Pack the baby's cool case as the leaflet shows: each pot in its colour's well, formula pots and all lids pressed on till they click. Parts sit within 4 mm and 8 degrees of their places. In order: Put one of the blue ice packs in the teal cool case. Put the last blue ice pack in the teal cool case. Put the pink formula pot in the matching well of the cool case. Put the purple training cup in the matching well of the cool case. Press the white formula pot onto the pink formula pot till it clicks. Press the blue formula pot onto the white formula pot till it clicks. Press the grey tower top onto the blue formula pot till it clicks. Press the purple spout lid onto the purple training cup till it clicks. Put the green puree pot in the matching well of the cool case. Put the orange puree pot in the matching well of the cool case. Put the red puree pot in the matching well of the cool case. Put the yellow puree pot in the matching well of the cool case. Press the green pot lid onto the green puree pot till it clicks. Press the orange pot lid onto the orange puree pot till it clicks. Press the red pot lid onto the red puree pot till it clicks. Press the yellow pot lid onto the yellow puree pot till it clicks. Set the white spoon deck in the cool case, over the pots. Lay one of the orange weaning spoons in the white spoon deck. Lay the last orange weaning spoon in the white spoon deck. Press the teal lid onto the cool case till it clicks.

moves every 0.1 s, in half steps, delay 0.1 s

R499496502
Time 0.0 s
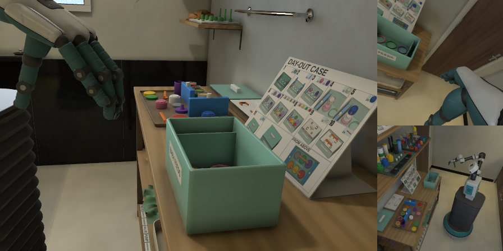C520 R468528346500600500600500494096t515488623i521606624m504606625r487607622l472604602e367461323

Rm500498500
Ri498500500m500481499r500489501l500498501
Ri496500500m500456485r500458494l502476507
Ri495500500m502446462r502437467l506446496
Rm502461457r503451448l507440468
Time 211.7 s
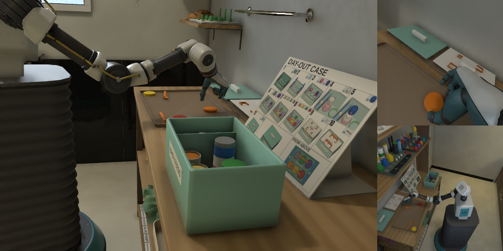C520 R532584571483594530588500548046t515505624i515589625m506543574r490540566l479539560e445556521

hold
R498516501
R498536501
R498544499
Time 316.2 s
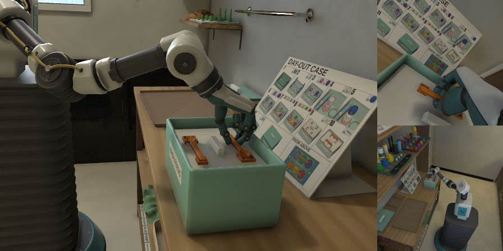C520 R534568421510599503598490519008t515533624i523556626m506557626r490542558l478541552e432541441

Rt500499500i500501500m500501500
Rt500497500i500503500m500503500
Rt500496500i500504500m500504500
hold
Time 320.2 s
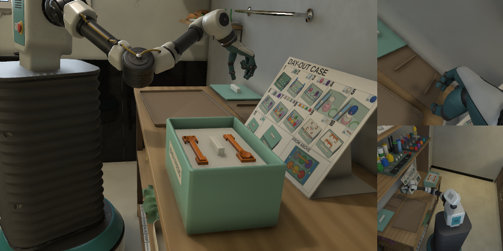C520 R556557557505600503594494534036t515522624i524573626m506572626r490540566l479539559e469544505

B529532567
B527528561
B523523552
B519519543
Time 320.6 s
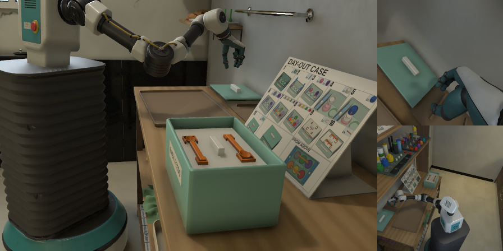C520 R554556614505600504585494553036t515522624i524573626m506572626r490540566l479539559e480543545

B513514531
B508509519
hold
hold
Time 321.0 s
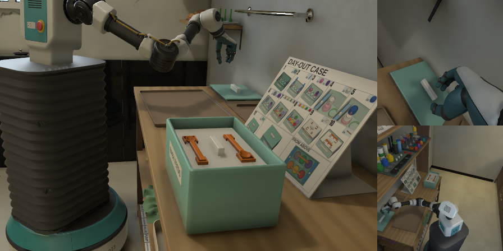C520 R550556641504600505579494561036t515522624i524573626m506572626r490540566l479539559e483543565

hold
hold
hold
hold
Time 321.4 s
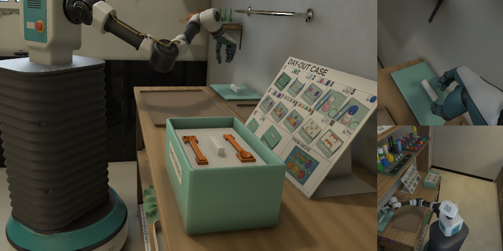C520 R550556640504600505579494561036t515522624i524573626m506572626r490540566l479539559e483543565

hold
hold
R500500500500502500500
R514516506500512500500
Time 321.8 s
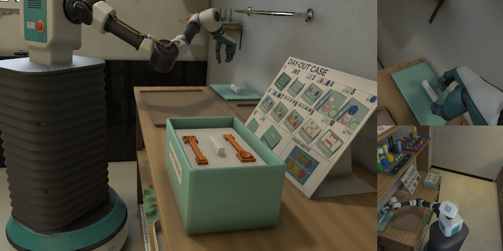C520 R550556641504600505579494561036t515522624i524573626m506572626r490540566l479539559e483543566

R531534514499522502500
R543552521497532505500
R550560524497538503500
R550564524495538504500
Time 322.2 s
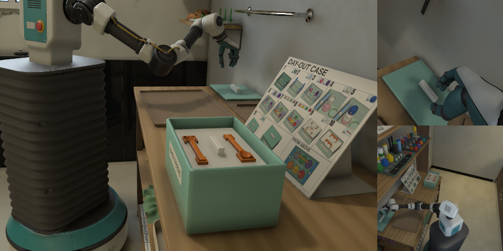C520 R556563643503600504587496549036t515522624i524573626m506572626r490540566l479539559e480550579

R547560520495536504500
R540548518496532501500
R528536513498524501500
R514518506498514499500
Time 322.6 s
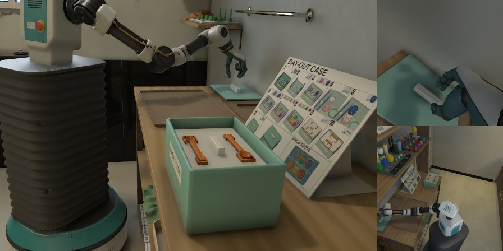C520 R566576647500600501597500526036t515522624i524573626m506572626r490540566l479539559e477552599

R504504501
hold
hold
R496524499
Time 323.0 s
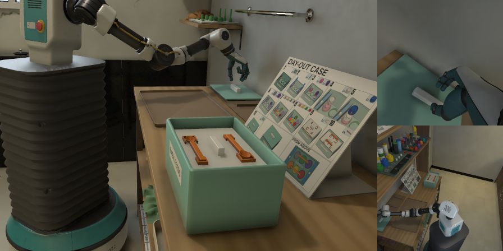C520 R568579648500600500598500520036t515522624i524573626m506572626r490540566l479539559e477550603

R496550499
R495554497
R498536499
R498518499
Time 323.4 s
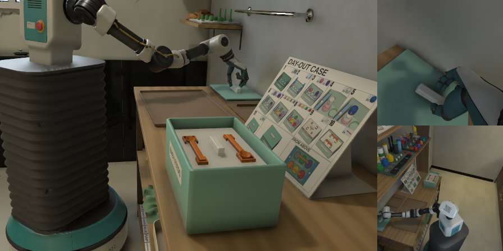C520 R568587648500600500598500520036t515522624i524573626m506572626r490540566l479539559e475553603

hold
hold
Rt500506500i500493500m500494500
hold
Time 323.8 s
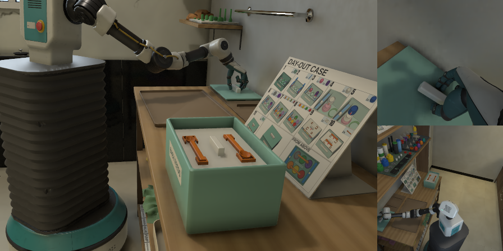C520 R568590648500600500598500520036t515522624i524573626m506572626r490540566l479539559e475553603

Rt500506500i500493500m500494500
Rt500505500i500493500m500494500
Rt500504500i500493500m500494500
Rt500504500i500493500m500494500
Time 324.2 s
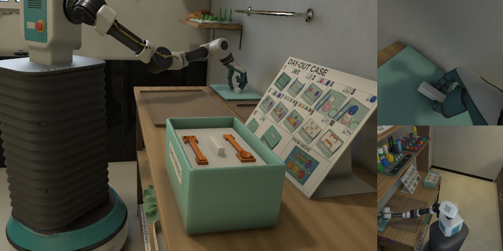C520 R568590648500600500598500520021t515528625i524564626m506565626r490540566l479539559e475553603

Rt500499499i500498499m500494499
Rt500505498i499496498m500498498
Rt501511497i499495498m500498498r500500498l500500498
Rt501515496i499494498m500497498r500500497
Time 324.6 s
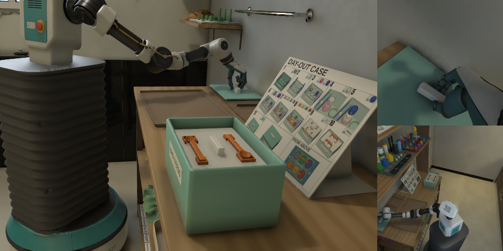C520 R568590648500600500598500520017t515528624i524560626m506560626r490540566l479539559e475553603

Rm500496498r500500497l501500497
Rt501513497i499493498r500500497
Rt501512497m499495498r500500497l501501497
Rr500500497
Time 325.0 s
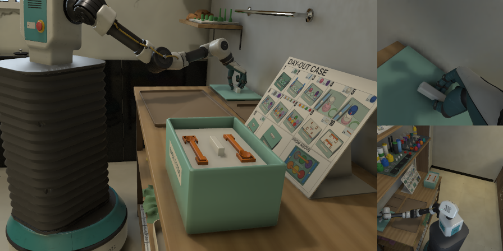C520 R568590648500600500598500520015t515530624i524560626m507561625r490540562l479539556e475553603

hold
R496492499r500501497l500500498
R496480499
R491462498
R473442491502498499500m500495498r499501498l500501499
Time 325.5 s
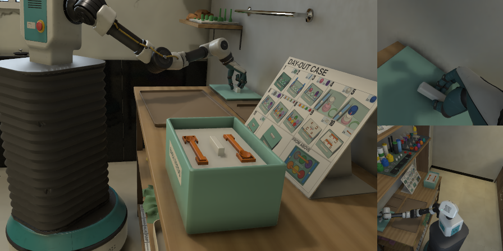C520 R568590648500600500598500520015t515530624i524560626m506561625r491541559l479540553e475554603

R449428481500494500500
R430422472500492500500
R417420469500490500500r500501499l500501499
R410424469501490502500
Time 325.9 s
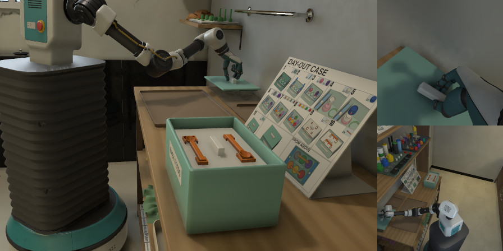C520 R560577645501600500597499523015t515530624i524560626m506561625r490542557l479541552e475556593

R409424469501490502500
R411424471499490502500
R413426470499488502500
R427438475499490502500
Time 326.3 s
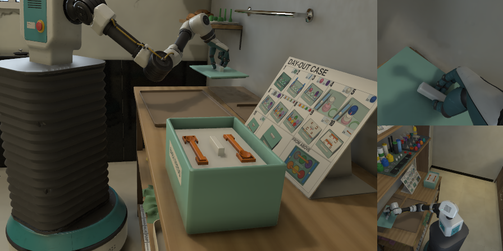C520 R541562639501600500596499529015t515530624i524560626m506561625r490542556l478542551e477554574

R445452482501494502500
R469472492501496502500
R487486497
hold
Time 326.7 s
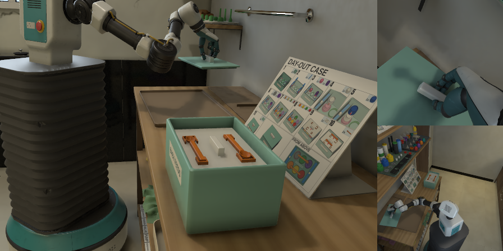C520 R530553635501600500594499534015t515530624i524560626m506561625r490542556l478542551e481542558

hold
hold
hold
hold
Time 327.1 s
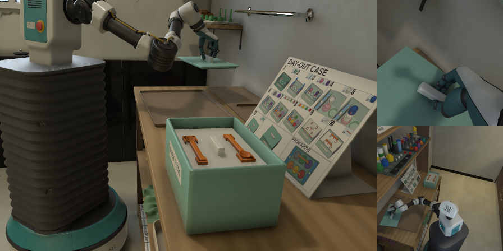C520 R530553635500600500594500535015t515530624i524560626m506561625r490542556l478542551e482541558

R497494503
hold
hold
hold
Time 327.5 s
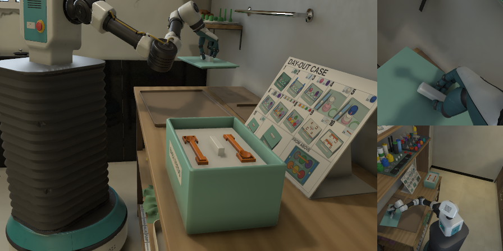C520 R530553635500600500594500535015t515530624i524560626m506561625r490542556l478542551e482542558

B499499498
B496496491
Rt503512497r500501500 B491492482
B486487471
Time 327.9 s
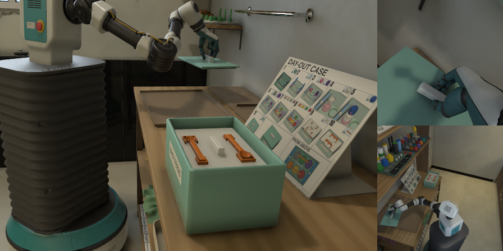C520 R530553634500600500594500534015t515530624i524560626m506561625r490542556l478542551e481542556

B481483462
B477480453
B474477446
R496494499 B471474439
